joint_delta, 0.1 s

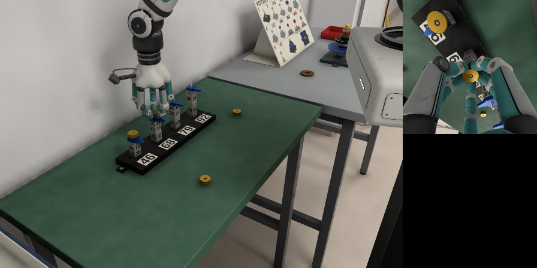R joints 9 54 88 -1 38 99, 636 -109 114, 0 0 -100, -29 -96 0, 21, tips 0 -19 145, 18 -9 147, 13 14 146, -9 16 146, -17 -5 145. Torso joints 870. Base. Camera 295 741 599, 20 -83 -53, -97 -22 -2

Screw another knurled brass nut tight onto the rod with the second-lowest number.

R499500499500499666484t500519489i473517480m481478482r511475482l526504483 B500500500
